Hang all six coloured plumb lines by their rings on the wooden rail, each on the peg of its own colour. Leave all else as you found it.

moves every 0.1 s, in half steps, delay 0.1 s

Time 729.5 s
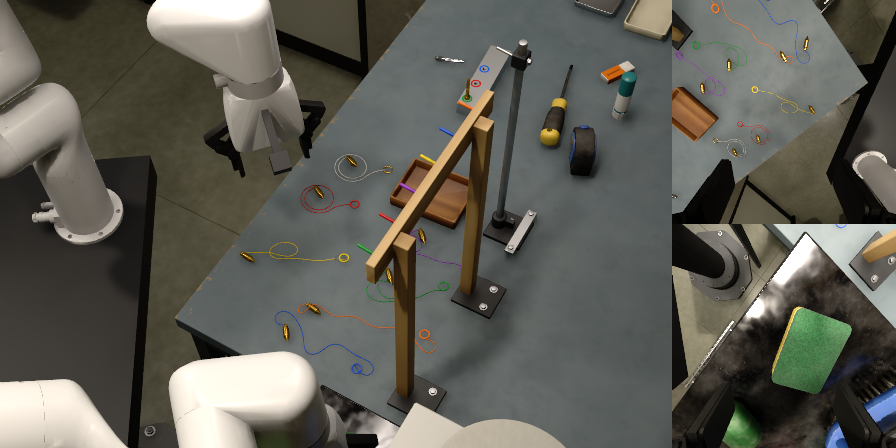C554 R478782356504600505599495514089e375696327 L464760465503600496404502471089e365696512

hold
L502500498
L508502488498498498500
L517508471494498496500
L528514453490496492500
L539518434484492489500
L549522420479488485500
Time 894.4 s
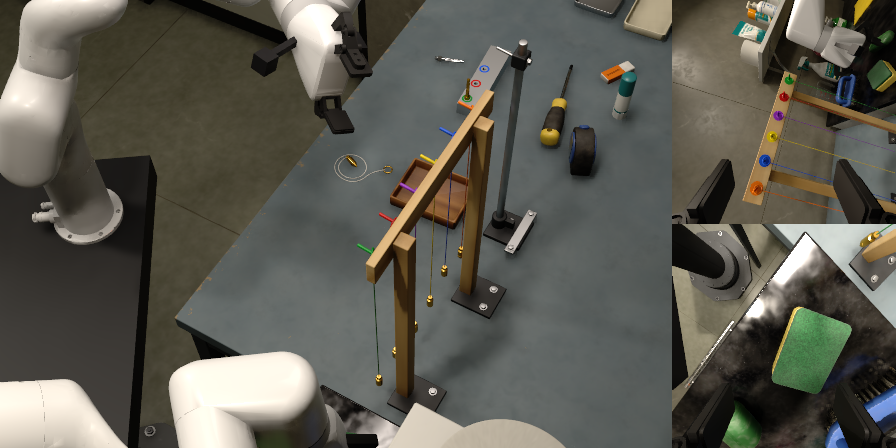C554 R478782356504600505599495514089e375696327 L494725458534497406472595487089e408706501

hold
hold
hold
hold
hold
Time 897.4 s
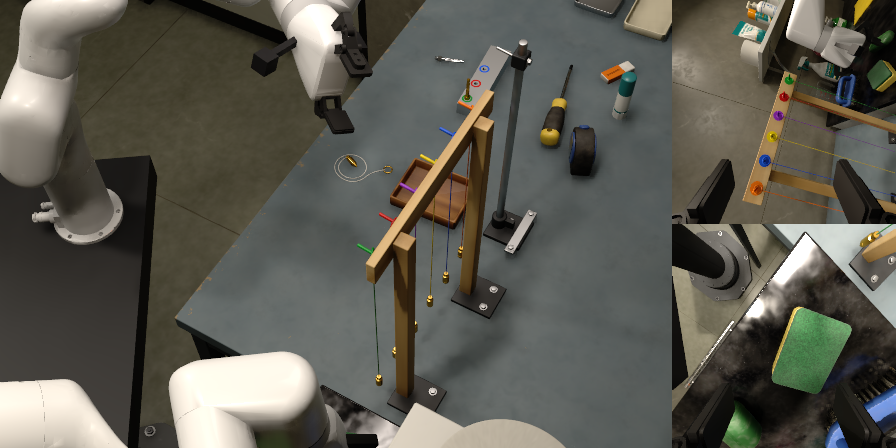C554 R478782356504600505599495514089e375696327 L494725458534497406472595487089e408706501

hold
hold
hold
hold
hold
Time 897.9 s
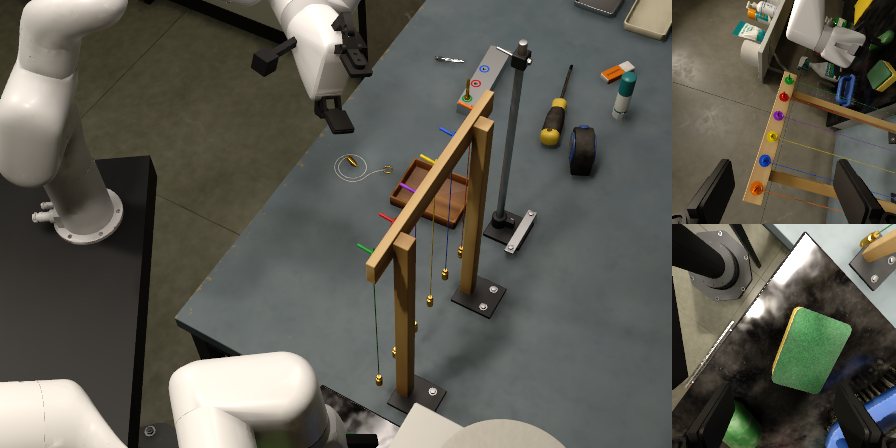C554 R478782356504600505599495514089e375696327 L494725458534497406472595487089e408706501

hold
hold
hold
hold
hold
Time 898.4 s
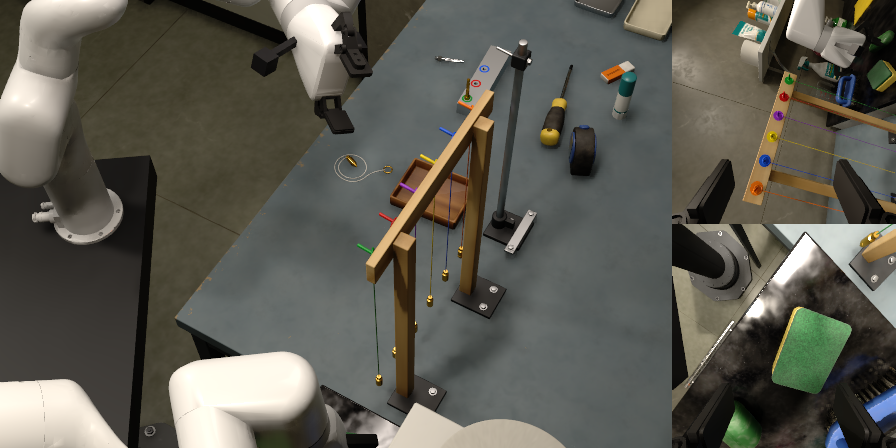C554 R478782356504600505599495514089e375696327 L494725458534497406472595487089e408706501

hold
hold
hold
hold
hold
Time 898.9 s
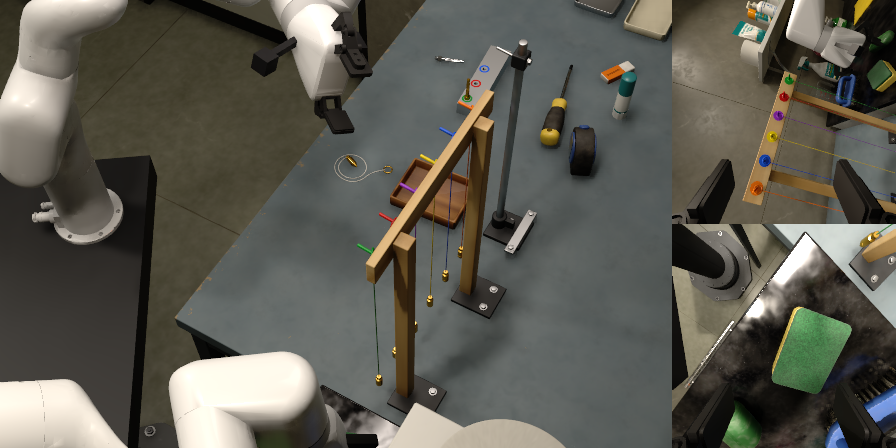C554 R478782356504600505599495514089e375696327 L494725458534497406472595487089e408706501

hold
hold
hold
hold
hold
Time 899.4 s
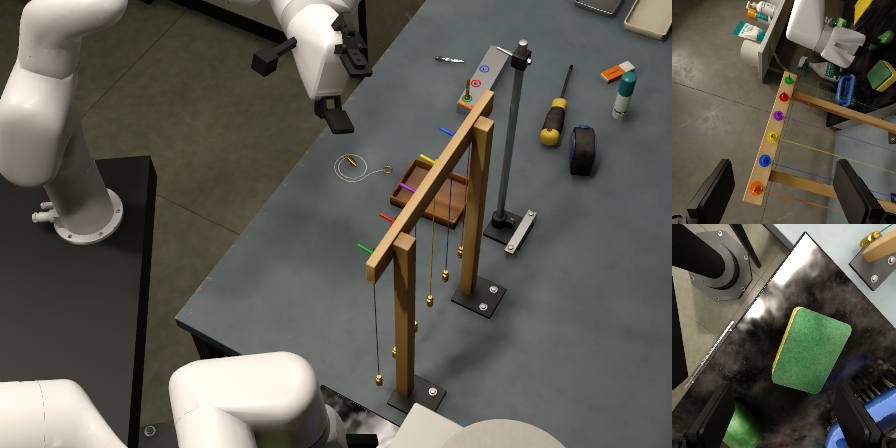C554 R478782356504600505599495514089e375696327 L494725458534497406472595487089e408706501

hold
hold
hold
hold
hold
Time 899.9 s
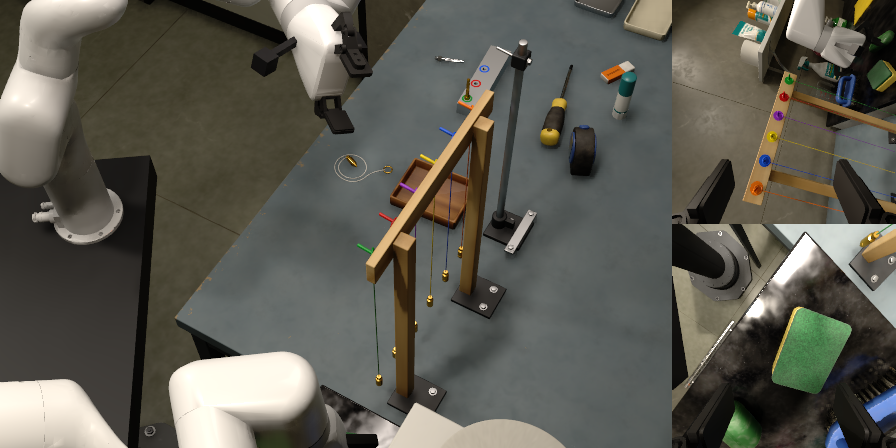C554 R478782356504600505599495514089e375696327 L494725458534497406472595487089e408706501

hold
hold
hold
hold
hold
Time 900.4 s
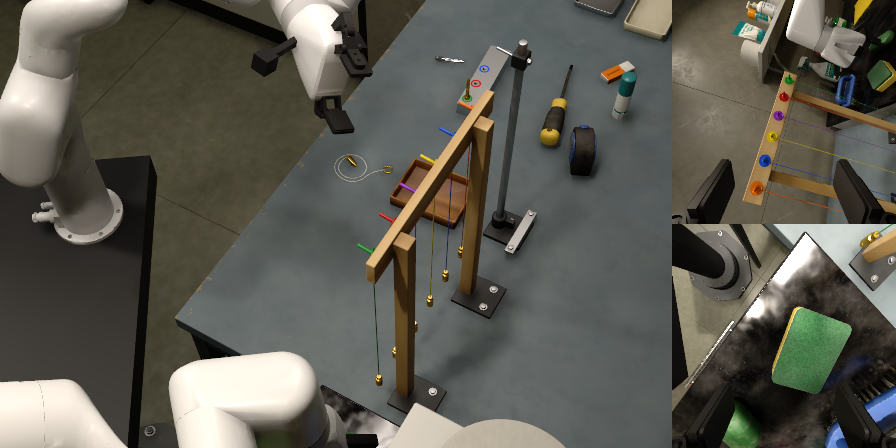C554 R478782356504600505599495514089e375696327 L494725458534497406472595487089e408706501

hold
hold
hold
hold
hold
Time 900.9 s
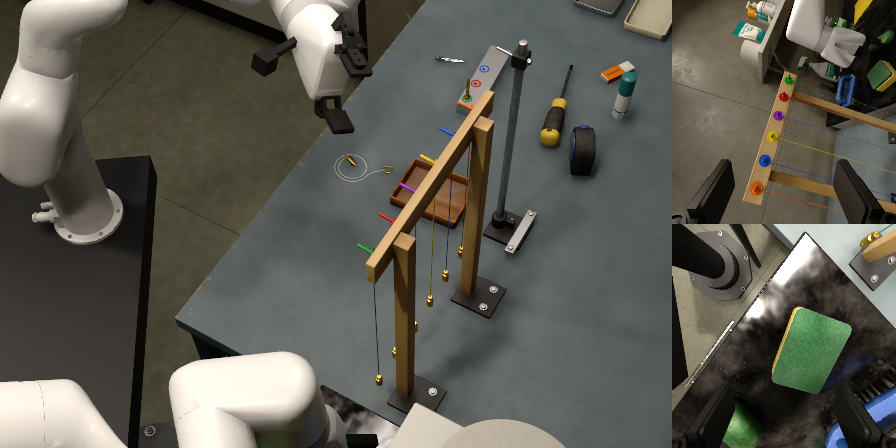C554 R478782356504600505599495514089e375696327 L494725458534497406472595487089e408706501

hold
hold
hold
hold
hold
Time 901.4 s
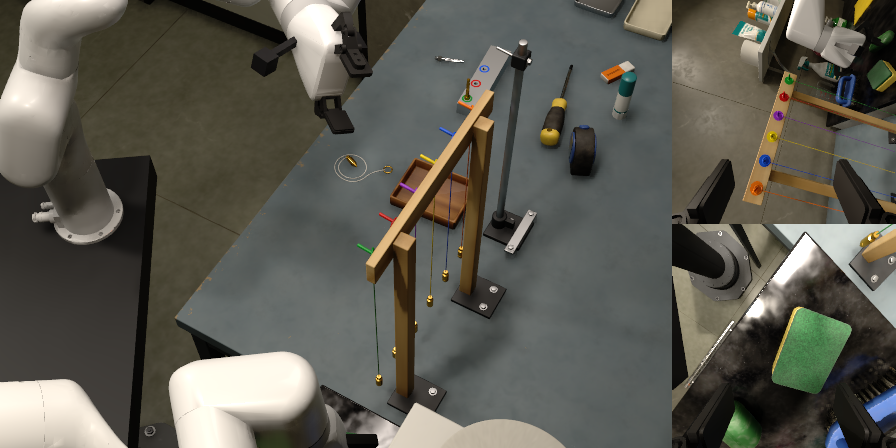C554 R478782356504600505599495514089e375696327 L494725458534497406472595487089e408706501

hold
hold
hold
hold
hold
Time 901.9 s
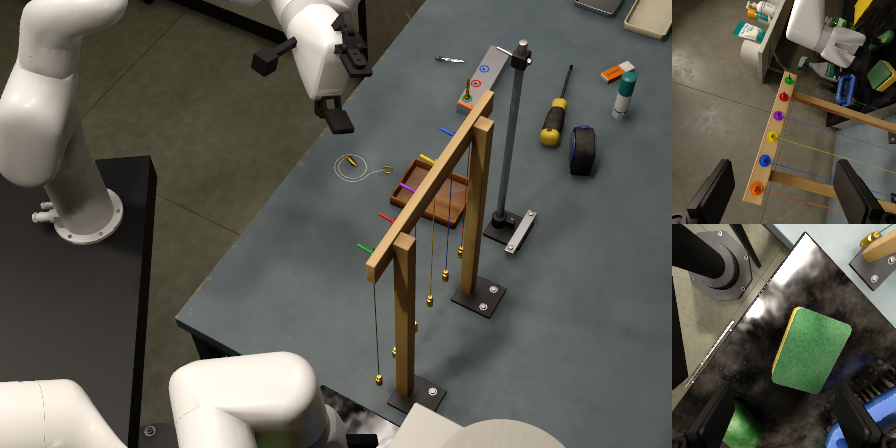C554 R478782356504600505599495514089e375696327 L494725458534497406472595487089e408706501

hold
hold
hold
hold
hold
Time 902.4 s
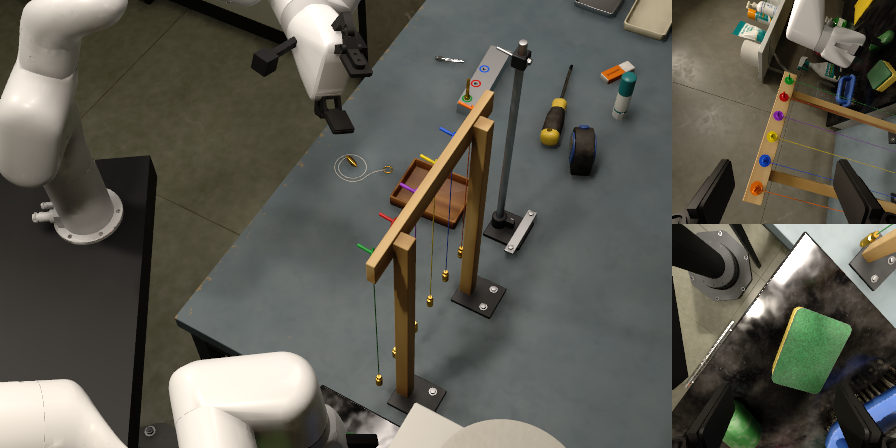C554 R478782356504600505599495514089e375696327 L494725458534497406472595487089e408706501

hold
hold
hold
hold
hold
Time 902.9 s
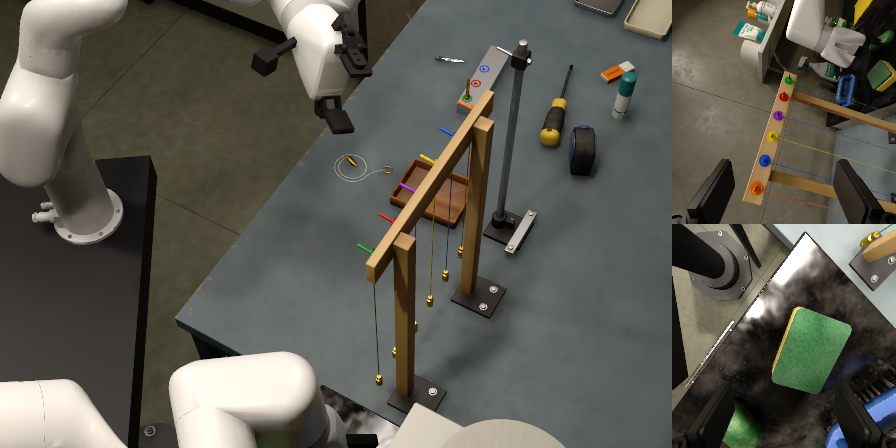C554 R478782356504600505599495514089e375696327 L494725458534497406472595487089e408706501

hold
hold
hold
hold
hold
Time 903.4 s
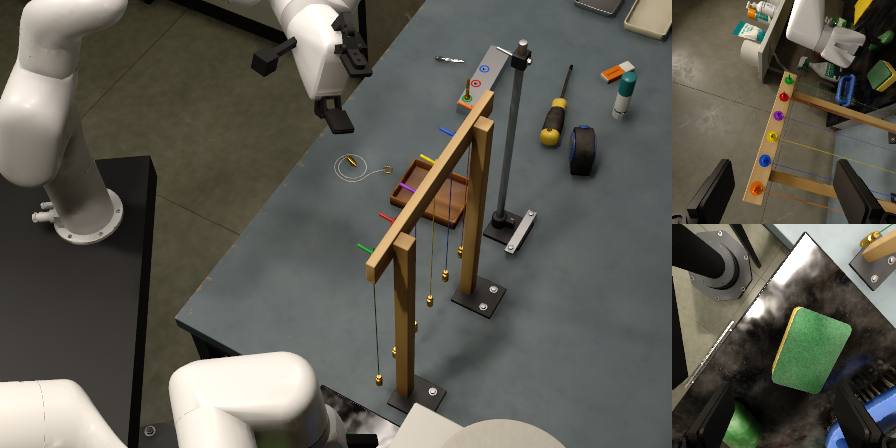C554 R478782356504600505599495514089e375696327 L494725458534497406472595487089e408706501

hold
hold
hold
hold
hold
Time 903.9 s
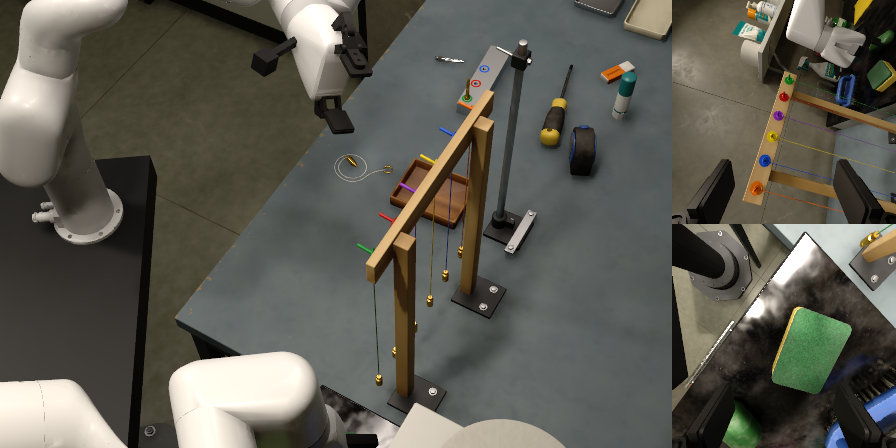C554 R478782356504600505599495514089e375696327 L494725458534497406472595487089e408706501

hold
hold
hold
hold
hold
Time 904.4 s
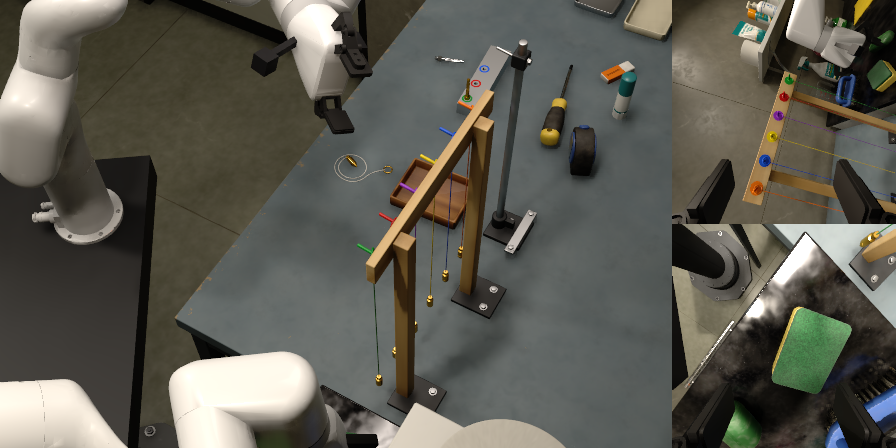C554 R478782356504600505599495514089e375696327 L494725458534497406472595487089e408706501

hold
hold
hold
hold
hold
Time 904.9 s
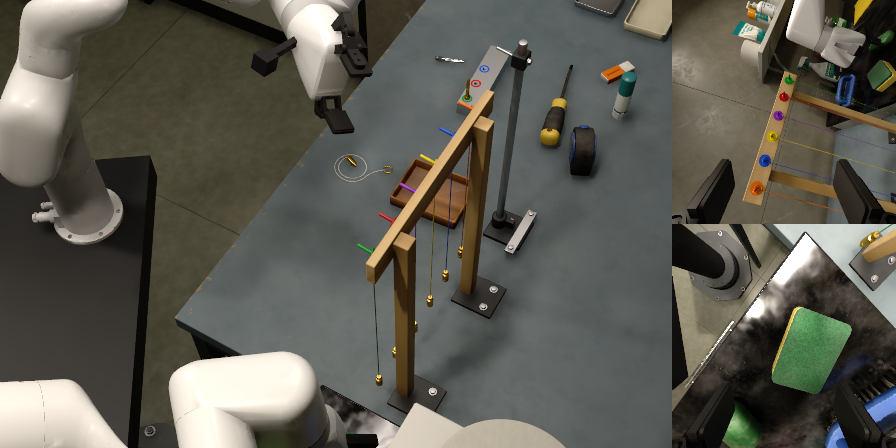C554 R478782356504600505599495514089e375696327 L494725458534497406472595487089e408706501

hold
hold
hold
hold
hold
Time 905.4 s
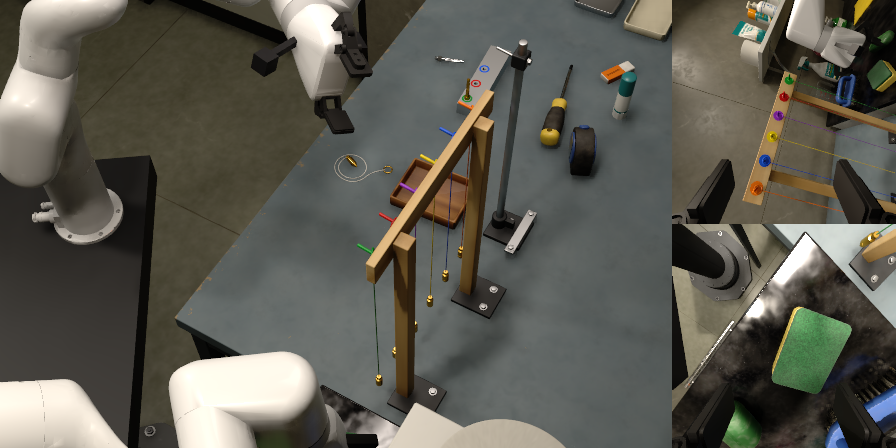C554 R478782356504600505599495514089e375696327 L494725458534497406472595487089e408706501

done
